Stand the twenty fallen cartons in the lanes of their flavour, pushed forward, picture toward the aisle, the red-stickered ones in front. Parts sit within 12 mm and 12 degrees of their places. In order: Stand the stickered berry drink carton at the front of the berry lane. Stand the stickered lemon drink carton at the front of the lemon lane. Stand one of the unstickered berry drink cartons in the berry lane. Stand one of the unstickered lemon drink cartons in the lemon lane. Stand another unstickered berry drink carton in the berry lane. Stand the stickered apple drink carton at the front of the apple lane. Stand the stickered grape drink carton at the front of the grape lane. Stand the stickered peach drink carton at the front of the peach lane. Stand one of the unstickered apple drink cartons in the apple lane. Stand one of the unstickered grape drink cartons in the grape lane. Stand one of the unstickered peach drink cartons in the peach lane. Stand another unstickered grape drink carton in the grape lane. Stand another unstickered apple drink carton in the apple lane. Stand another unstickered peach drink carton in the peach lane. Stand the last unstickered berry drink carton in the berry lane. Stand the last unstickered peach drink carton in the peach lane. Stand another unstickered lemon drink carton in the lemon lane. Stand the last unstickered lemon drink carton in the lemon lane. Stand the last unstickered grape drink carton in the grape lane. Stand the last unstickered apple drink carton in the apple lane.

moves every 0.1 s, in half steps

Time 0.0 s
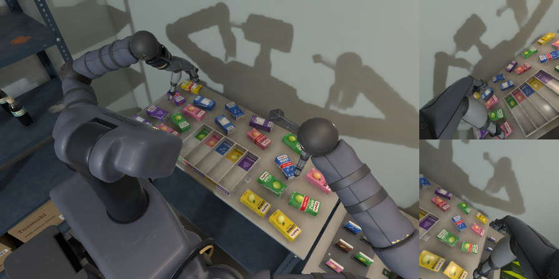C550 R565645349500600500570500571096t515488623i521606624m504606625r487607622l472604602e584623264 L477640419500600500430500429096t515512623i521394624m504394625r487393622l472396602e390628422

hold
B500500495
B499500483
B498500466
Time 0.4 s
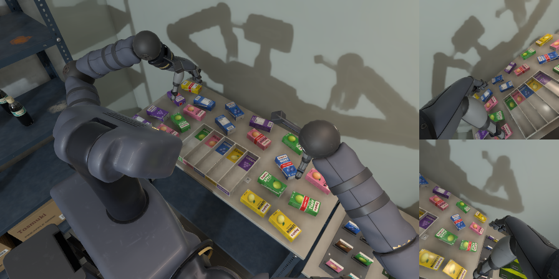C550 R567645346500600500572500569096t515488623i521606624m504606625r487607622l472604602e584623262 L481640418500600500428500431096t515512623i521394624m504394625r487393622l472396602e393628423

R501500496 B497500451
R503500494 L504498496 B497500439
R503500494 L504498496 B496500433
B496500431
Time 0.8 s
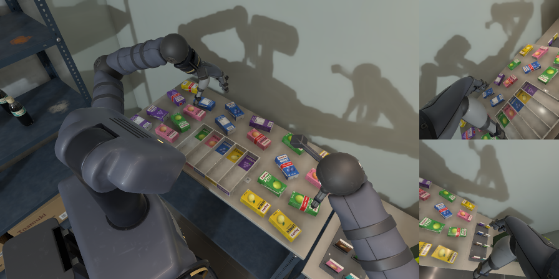C550 R574645322500600500584500554096t515488623i521606624m504606625r487607622l472604602e575623238 L503640409500600500416500446096t515512623i521394624m504394625r487393622l472396602e415628430

B496500435
B497500442
B497500453
B498500467
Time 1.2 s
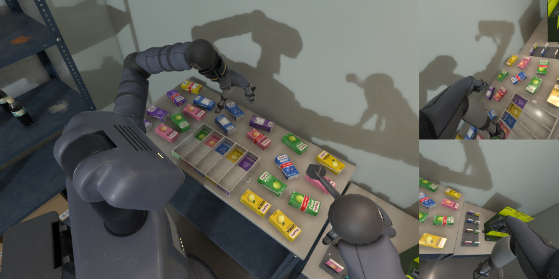C550 R575645302500600500591500541096t515488623i521606624m504606625r487607622l472604602e562624216 L518640399500600500409500459096t515512623i521394624m504394625r487393622l472396602e438628433

R500500503 B499500484
R497500506 L496500504
hold
hold
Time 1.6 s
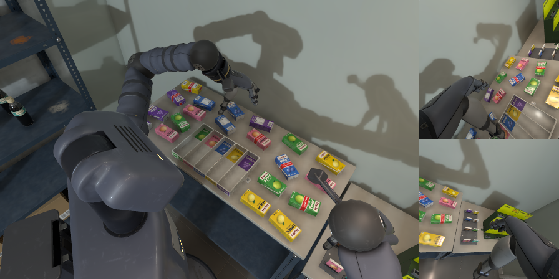C550 R575645299500600500592500538096t515488623i521606624m504606625r487607622l472604602e559623213 L521640397500600500408500461096t515512623i521394624m504394625r487393622l472396602e442628433

R501498499
hold
hold
hold
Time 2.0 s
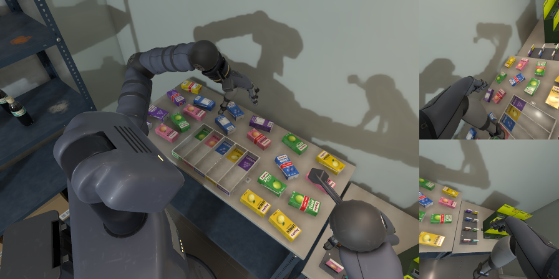C550 R575645299500600500592500539096t515488623i521606624m504606625r487607622l472604602e559623213 L521640397500600500408500461096t515512623i521394624m504394625r487393622l472396602e442628433

R499500501
hold
hold
Rm500497500
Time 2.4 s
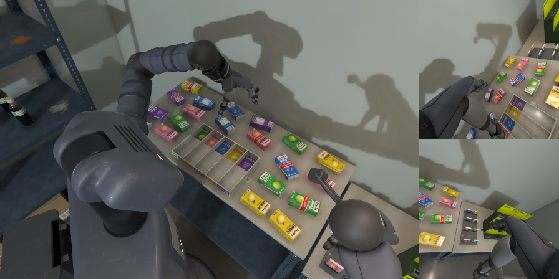C550 R575645299500600500592500539096t515488623i521606624m504606625r487607622l472604602e559623213 L520640397500600500408500461096t515512623i521394624m504394625r487393622l472396602e442628433

Ri498500500m500480498r500487501l500497502
Ri496500500m500453483r500460494l502476507
Ri495500500m502444459r502439468l506444494
Rm502459454r503448451l507438465
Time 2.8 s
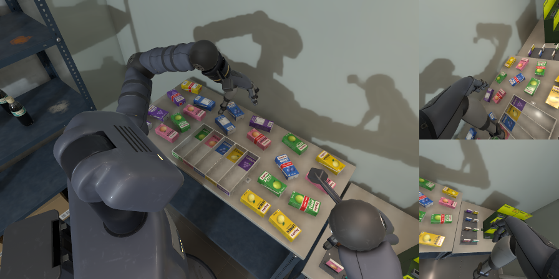C550 R575645299500600500592500539076t515488623i517605624m505552598r488554605l475563606e559623213 L521640397500600500408500461096t515512623i521394624m504394625r487393622l472396602e442628433

Ri498500500m502483466r502474452l505460454
Rr501494473l502489463
Rl500500487
Rl501500497
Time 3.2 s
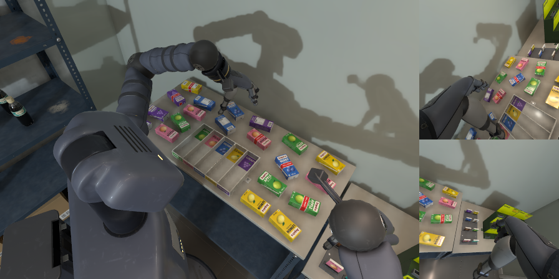C550 R575645299500600500592500539072t515488623i516605624m506544575r490540567l479538562e559623213 L521640397500600500408500461096t515512623i521394624m504394625r487393622l472396602e442628433

R499500501m500500499r500500499l501500498
R496504504503500503500l501500498
R489508509507500510500
R482514513510502515500l500501499e499502496
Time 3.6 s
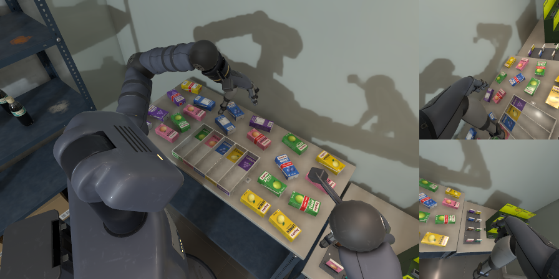C550 R573646300495600503592503538072t515488623i516605624m506544574r490540566l479538561e559624213 L521640397500600500408500461096t515512623i521394624m504394625r487393622l472396602e442628433

R475518520513504521500e499498499
R466520526517506528500e499500499
R458522531520508537500e499502496
R449520534524510544500e497504494
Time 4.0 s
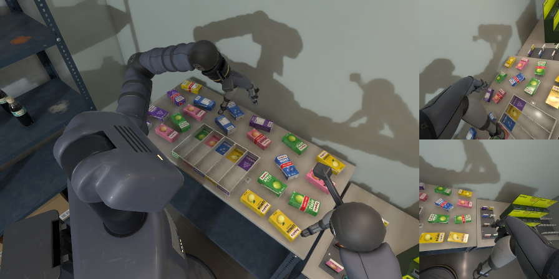C550 R564651307472595517591520535072t515488623i516605624m506544574r490540566l479539560e559624212 L520640397500600500408500461096t515512623i521394624m504394625r487393622l472396602e442628433

R444518537526514551500e499508493
R439512539526520559500e499508493
R437504539526526568500e497506494
R437494542526532573500e497510492
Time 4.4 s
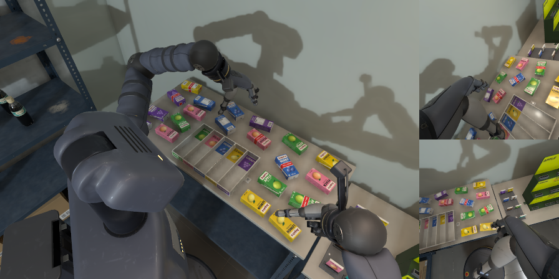C550 R549651316439568541579555528072t515488623i516605624m506544574r490540566l479539560e559625211 L521640397500600500408500461096t515512623i521394624m504394625r487393622l472396602e442628433

R441484543523536582500e497508492
R448472544521542590500e497508492
R464462543518548599500e496508490
R481458540514552606500e494508489
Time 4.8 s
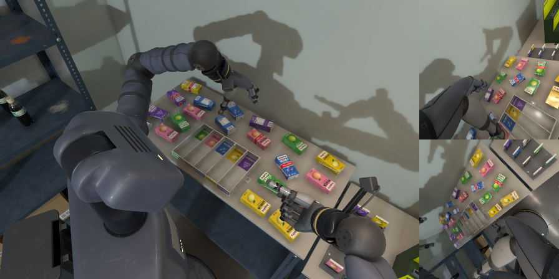C550 R539643327430511570533593518072t515488623i516605624m506544574r490540566l479539560e558627209 L521639397500600500408500461096t515512623i521394624m504394625r487393622l472396602e442628433

R502454538508556612500e496510493
R524454538502558617500e497512492
R548456539501560622500e499508496
R568452539502562623500e500502500
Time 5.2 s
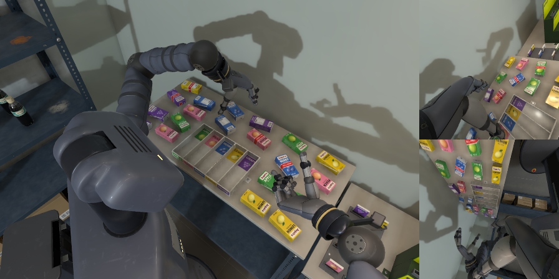C550 R548631337480467592455587522072t515488623i516605624m506544574r490540566l479539560e558629208 L521640397500600500408500461096t515512623i521394624m504394625r487393622l472396602e442628433

R584454538502562623500e503496506
R594466530502562623500
R598484520501560622500
R599506511502560620500
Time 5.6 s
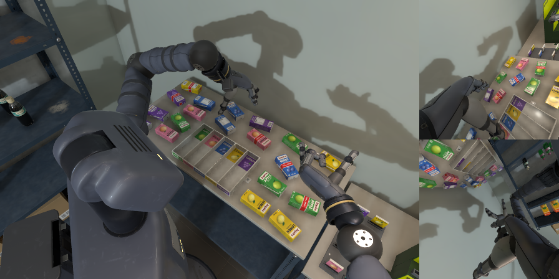C550 R568625342544478587419532549072t515488623i516605624m506544574r490540566l479539560e558627210 L520640397500600500408500461096t515512623i521394624m504394625r487393622l472396602e442628433

R596526499504560619500
R585540488505560615500
R572550481505560609500
R558558475504560602500e504486516
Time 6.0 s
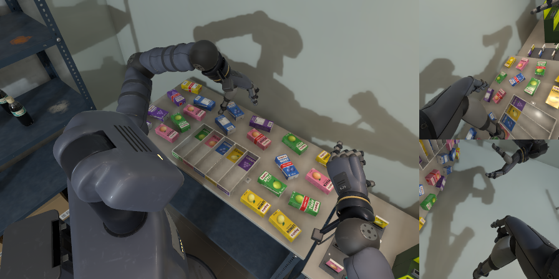C550 R588636340575532558450469581072t515488623i516605624m506544574r490540566l479539560e559625212 L521640397500600500408500461096t515512623i521394624m504394625r487393622l472396602e442628433

R542562469504560596500e503482514
R528564466504560588500e503482514
R517564460502558578500e503486514
R508562458499558572500e503486514
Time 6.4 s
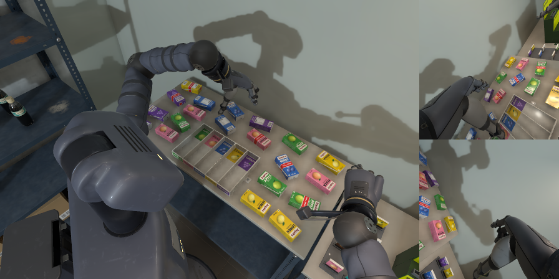C550 R595654330552582526525457587072t515488623i516605624m506544574r490540566l479539560e560621215 L521640397500600500408500461096t515512623i521394624m504394625r487393622l472396602e442628433

R497554458498556565500e503488511
R490550459496552555500e502486513
R486544461496548547500e500484511
R484536462495544540500
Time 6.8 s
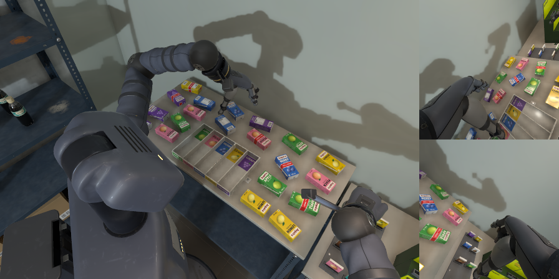C550 R592665320521597509569478569072t515488623i516605624m506544574r490540566l479539560e560619217 L521640397500600500408500461096t515512623i521394624m504394625r487393622l472396602e442628433

R483528466492538534500
R484524470493532527500
R486518477495526520500
R489514483496518516500e499488504
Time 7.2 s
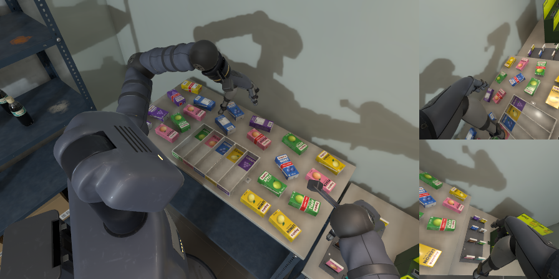C550 R588670314504600502586496552072t515488623i516605624m506544574r490540566l479539560e561618219 L521640397500600500408500461096t515512623i521394624m504394625r487393622l472396602e442628433

R491508489496512510500e500492506
R496502493497506506500e500498503
hold
hold
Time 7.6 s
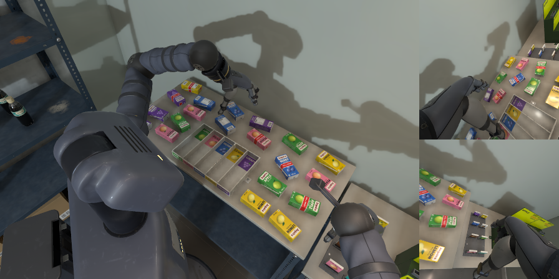C550 R587671312500600500588500548072t515488623i516605624m506544574r490540566l479539560e560617219 L521640397500600500408500461096t515512623i521394624m504394625r487393622l472396602e442628433

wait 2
Li499500500m500513500r500505501
Li497500500m500539491r500528499l501515506
Li495500500m501557468r501560478l505546502
Li495500500m502548453r502560452l507564478
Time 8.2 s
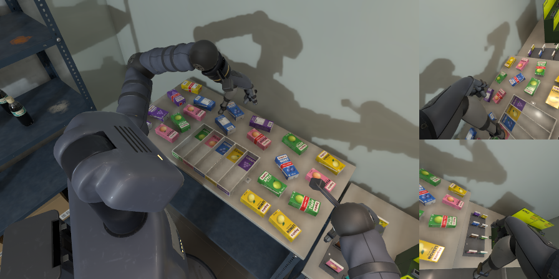C550 R587671312500600500588500548072t515488623i516605624m506544574r490540566l479539560e560617219 L521640397500600500408500461083t515512623i518394624m504432616r486424620l473413609e442628433

Lm502524459r503536447l506549454
Lr502509465l503521458
Ll500502477
Ll500498494
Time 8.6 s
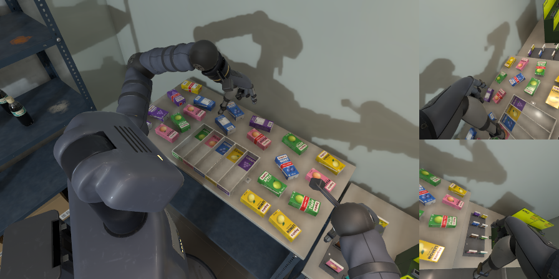C550 R587671312500600500588500548072t515488623i516605624m506544574r490540566l479539560e560617219 L521640397500600500408500461072t515512623i515395624m506456575r490460567l478462563e442628433

Lr500500499l500499497
L504502499m500500499l501500498
L514508497l501500498
L528516494497500500500e513492498
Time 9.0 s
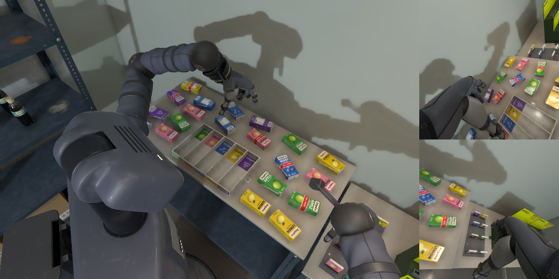C550 R587671312500600500588500548072t515488623i516605624m506544574r490540566l479539560e560617219 L522640397500600500408500461072t515512623i515395624m506456574r490460566l479461560e443628433

L545526491494500500500e518488498
L556534491496500499500e525486497
L564544490496500499500e530484496
L566552492e534484494
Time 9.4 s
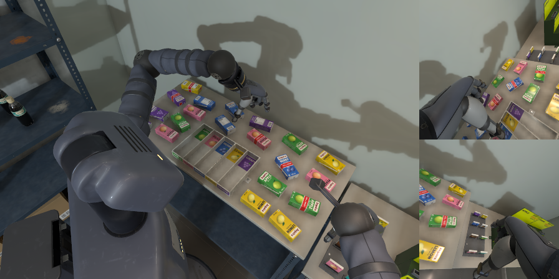C550 R587671312500600500588500548072t515488623i516605624m506544574r490540566l479539560e560617219 L533648395500600496408498462072t515512623i515395624m506456574r490460566l479461560e448625433

L566558495e535482493
L562562499501500499500e530478493
L552562504e530478490
L542558508504500499500e525482491
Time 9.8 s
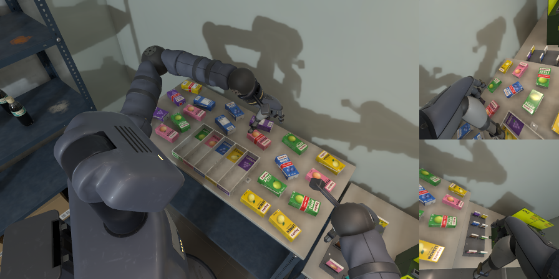C550 R587671312500600500588500548072t515488623i516605624m506544574r490540566l479539560e560617219 L547661395500600496408498462072t515512623i515395624m506456574r490460566l479461560e456620431

L534550511504500499500e523484491
L526540511504500499500e515484493
L517526508e511488494
L509514506503500500500e506494497
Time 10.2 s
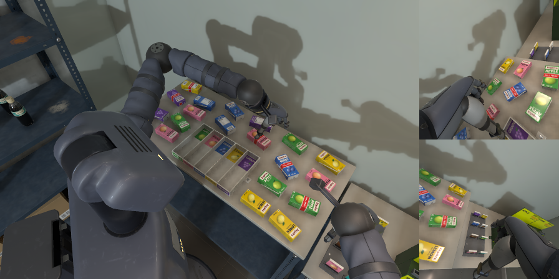C550 R587671312500600500588500548072t515488623i516605624m506544574r490540566l479539560e560617219 L553670397500600499408500462072t515512623i515395624m506456574r490460566l479461560e460617429

hold
hold
hold
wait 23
L506508500t500498501i500506502
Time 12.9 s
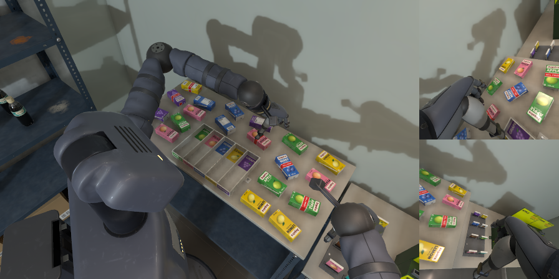C550 R587671312500600500588500548072t515488623i516605624m506544574r490540566l479539560e560617219 L553671398500600500408500462072t515512623i515395624m506456574r490460566l479461560e460617429

L510520501t500490502i500516502
L516528504t500488501i500516501
L520534503500502500500t500487501i500512500
L524540504t500491500i500508499
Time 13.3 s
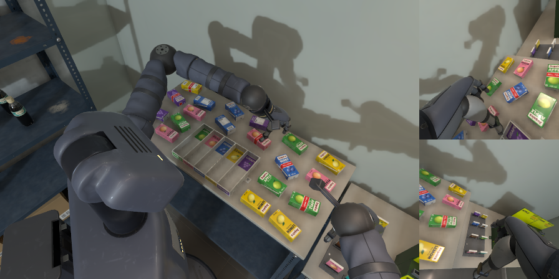C550 R587671312500600500588500548072t515488623i516605624m506544574r490540566l479539560e560617219 L556675398500600500408500462055t515504624i515411626m506456574r490460566l479461560e463619429

L526546505500502500500i500505500
L528552505499502499500t500497498i500504500
L533560504499504499500t500499499e532518493
L533564507t500492500i500511499m500500499r500500499l500500499
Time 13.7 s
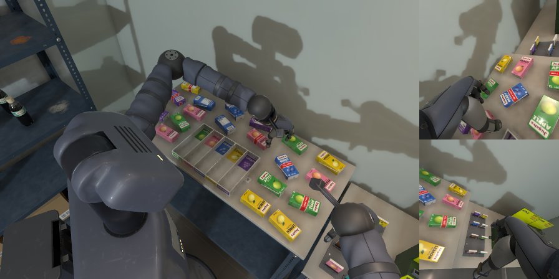C550 R587670312500600500588500548072t515488623i516605624m506544574r490540566l479539560e560617219 L563688400500600500407500464043t515495624i515417625m506456574r490460566l479461560e469623428

L533562507501504499500t500497500i500501500m500501500r500500499l500499500
L530564504t500495500i500503500
L527562504500504500500i500494501m500500501r500500501l500500501
L521556504t500499500
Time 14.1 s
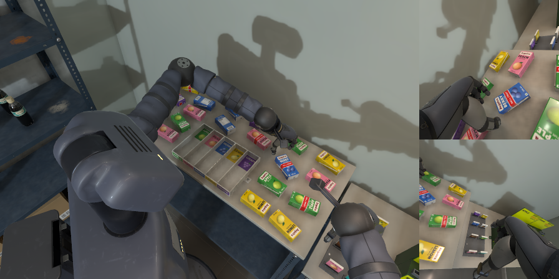C550 R587671312500600500588500548072t515488623i516605624m506544574r490540566l479539560e560617219 L569702401500600500406499467036t515490624i515420625m506457574r490460566l479460560e476629426

L516548504i500497500e518518493
L510536501
L506526500
L503520500
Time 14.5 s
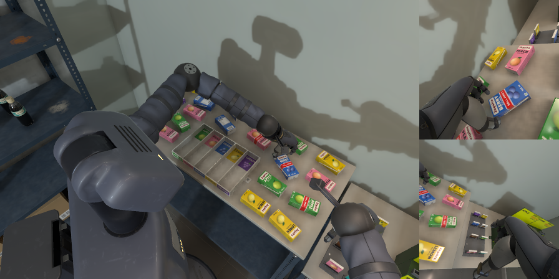C550 R587671312500600500588500548072t515488623i516605624m506544574r490540566l479539560e560617219 L572710401499600500406499467037t515489624i515417625m506456575r490460566l478461560e480633425

L503514500
L500508500
hold
hold
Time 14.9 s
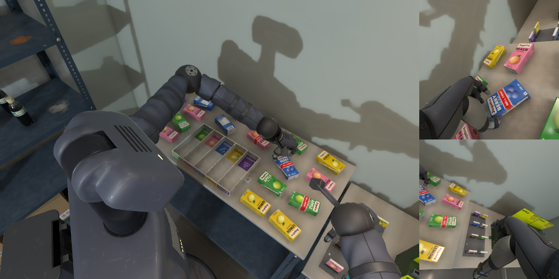C550 R587671312500600500588500548072t515488623i516605624m506544574r490540566l479539560e560617219 L572712401500600500406500467037t515489624i515417625m506456575r490460566l478461560e480634425

hold
L499506499
L499514499501502499500t500496500i500504500
L499518499t500495500i500505500
L500516500i500505500
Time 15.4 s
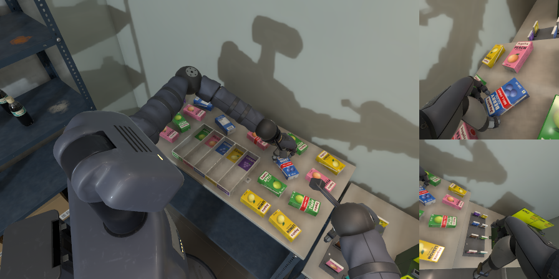C550 R587671312500600500588500548072t515488623i516605624m506544574r490540566l479539560e560617219 L572715401500600500405500468033t515487624i515420625m506456575r490460566l478461560e480636425

L500510500t500496500i500505500
L500506500t500496500i500505500
Li500505500
Lt500499500i500502500
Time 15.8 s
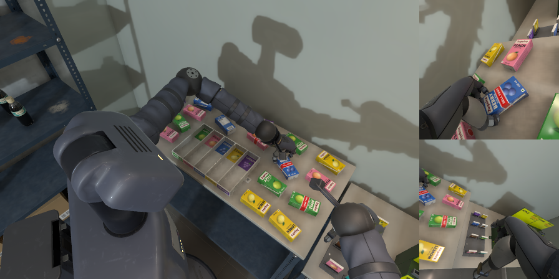C550 R587671312500600500588500548072t515488623i516605624m506544574r490540566l479539560e560617219 L572716401500600500405501468028t515484625i515425626m506456575r490460566l478461560e481637425

Lt500495499i500506499m500500498r500500498l501500498
Lt500493499i500507499m500500497r500500497l501500497
L500496500t501492499i501508499m500500497
L499474501t500492499i501508499m500500497r500500497l501500497
L499448501m500500497r500500497e492468503
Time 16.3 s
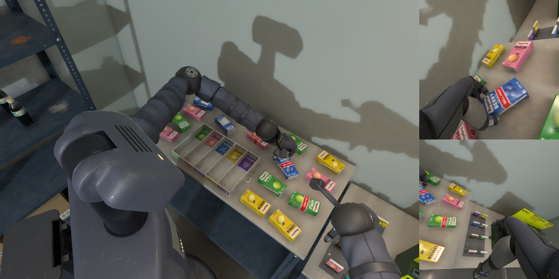C550 R587671312500600500588500548072t515488623i516605624m506544574r490540566l479539560e560617219 L572715401500600500405500468027t515483624i515426625m506456571r490460563l479461557e480636425

L500422500497500500500m500500497l500500498
L496404499496502499500m500500497r500500497l500500498
L479392499496510499500
L455394500496522499500m500500497r500499498l500499498e434458522
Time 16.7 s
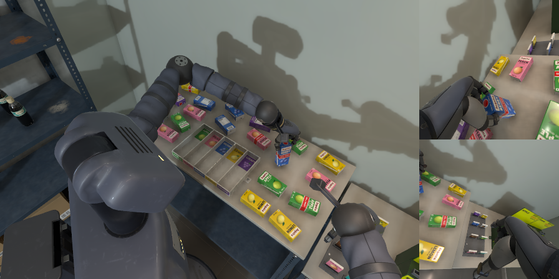C550 R587671312500600500588500548072t515488623i516605624m506544574r490540566l479539560e560617219 L570695401501600498404501471027t515483624i515426625m506456568r490460560l479461554e474627427

L417424499494538500500e403478530
L381462495494548500500e374504534
L366488494493554501500m500499498r500499499l500499499e363526528
L363498494493558501500e367536515
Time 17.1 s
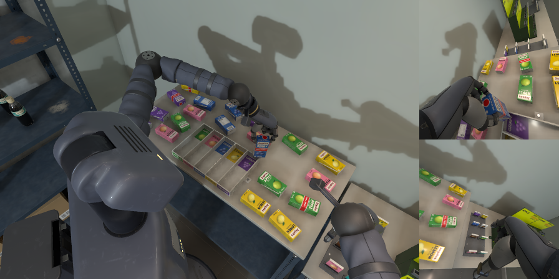C550 R587671313500600500588500548072t515488623i516605624m506544574r490540566l479539560e560617219 L544684400500600494400500509027t515483624i515426625m506456565r490459559l478459553e449626433

L364502493493558501500
L366504491494558503500t501492499r499499499
L367506493494556503500
L371506491493550504500
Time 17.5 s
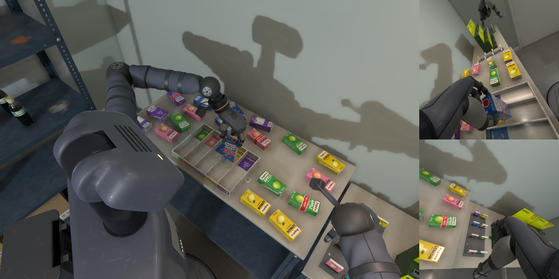C550 R587671312500600500588500548072t515488623i516605624m506544574r490540566l479539560e560617219 L518685398497600491410501544027t515483624i515426625m506455564r490458558l478459552e422635431

L388506488494542506500
L408506488497532506500
L431506488499518504500
L450506488e459520479
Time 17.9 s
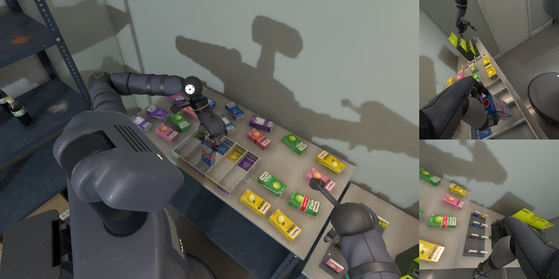C550 R587671312500600500588500548072t515488623i516605624m506544574r490540566l479539560e560617219 L497686395493599490423501564027t515483624i515426625m506455564r490458558l478459552e406641426

L473504490497502503500e477514489
Le494508497
hold
L501500501
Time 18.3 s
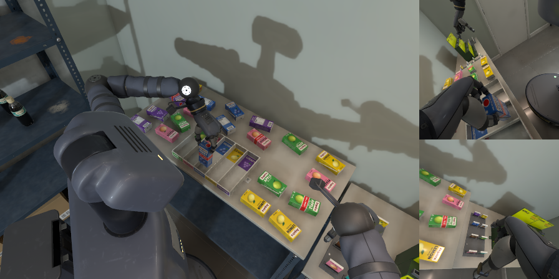C550 R587671313500600500588500548072t515488623i516605624m506544574r490540566l479539560e560617219 L494687394492599489424501565027t515483624i515426625m506455564r490458558l478459552e403643424

L500502500501500501500
L497510500
L494522497
L491528492
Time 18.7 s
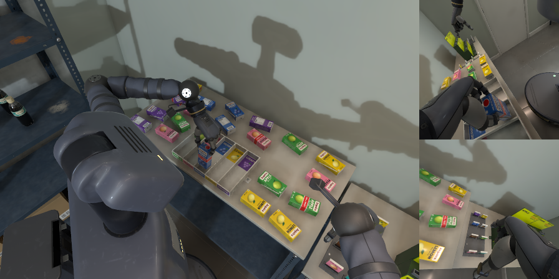C550 R587671312500600500588500548072t515488623i516605624m506544574r490540566l479539560e560617219 L494690394491599490424500565027t515483624i515426625m506455564r490458558l478459552e403643424

L489528486
L484522482
L484516482
L490512487
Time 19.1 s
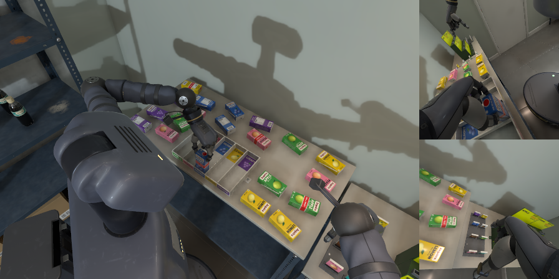C550 R587671312500600500588500548072t515488623i516605624m506544574r490540566l479539560e560617219 L491695390491599490424500565027t515483624i515426625m506455564r490458558l478459552e400644422

L494514494t501494499i501506499
L497514497t500498500i500502500
L499510499t500501500i500499500
Lt500502500i500498500
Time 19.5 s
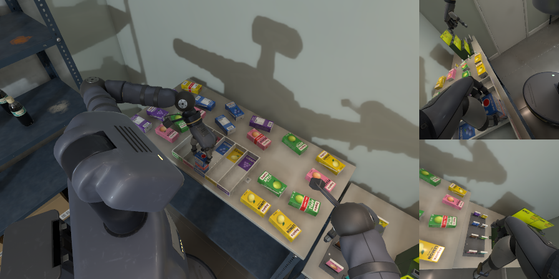C550 R587671312500600500588500548072t515488623i516605624m506544574r490540566l479539560e560617219 L490697390491599490424500565029t515485624i515425625m506455564r490458558l478459552e400644422

Lt500503500i500496500
hold
Lt500502500
L501496501t500501500i500498500m500501504r500500502l500501502
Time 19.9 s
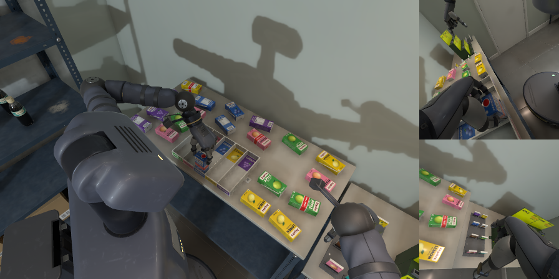C550 R587671312500600500588500548072t515488623i516605624m506544574r490540566l479539560e560617219 L490697390491599490424500565033t515487624i515422625m506455564r490458558l478459552e400644422

L500474503t500499500m500501507l501502503
L499454513500496500500t500499500m500501507r500501506l501503503
L496460550500484500500m500500506l501502503
L495476591503470500500t500503500i500497500r500501505l500500502e467518479
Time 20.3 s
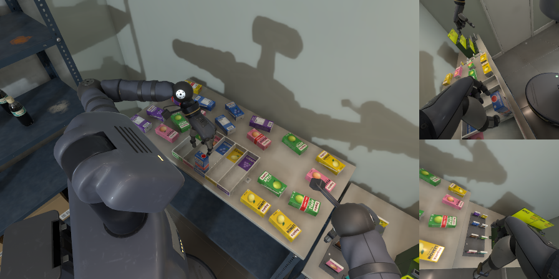C550 R587671312500600500588500548072t515488623i516605624m506544574r490540566l479539560e560617219 L490690397492599489419500558033t515486624i515420625m506456572r490459563l479462556e398644421

L492494619503458500500l500500502e467520476
L491508629504450499500i500497500m500500501e470516476
L491514634504446499500m500500501r500500501l501500502e474512480
L491514634504444499500
